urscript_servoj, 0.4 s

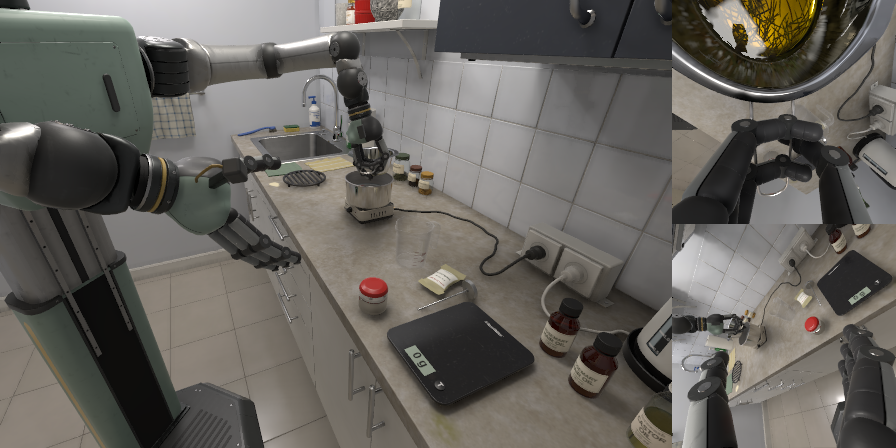R joints 111 56 -118 136 -14 -12 -120, 482 0 305, 40 78 -48, 38 -62 -69, 126, tips 0 -75 145, 23 74 147, 0 74 147, -23 74 147. L joints 81 84 -74 109 -79 -3 -57, 502 472 201, 32 -6 -95, 94 17 30, 0, tips 0 0 137, 23 22 112, 0 -16 148, -23 21 110. Torso joints 859. Camera 715 -355 512, -32 81 -48, 93 37 -1
servoj([1.9450, 0.9709, -2.0645, 2.3729, -0.2412, -0.2170, -2.1002]) # right
rq_move(0) # right
set_thumb([0.000, -0.075, 0.145]) # right
set_index([0.023, 0.074, 0.147]) # right
set_middle([0.000, 0.074, 0.147]) # right
set_ring([-0.023, 0.074, 0.147]) # right
servoj([1.4080, 1.4725, -1.2855, 1.8991, -1.3709, -0.0571, -0.9919]) # left
rq_move(255) # left
set_thumb([0.000, 0.000, 0.137]) # left
set_index([0.023, 0.022, 0.112]) # left
set_middle([0.000, -0.016, 0.148]) # left
set_ring([-0.023, 0.021, 0.110]) # left
set_torso([0.859])

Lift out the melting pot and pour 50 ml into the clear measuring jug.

servoj([1.8924, 0.9284, -2.0611, 2.3772, -0.2056, -0.3217, -2.0519]) # right
servoj([1.4090, 1.4170, -1.2809, 1.8872, -1.3838, -0.0770, -0.9905]) # left
set_thumb([0.000, -0.010, 0.129]) # left
set_index([0.023, 0.023, 0.111]) # left
set_middle([0.000, -0.009, 0.146]) # left
set_ring([-0.023, 0.016, 0.117]) # left
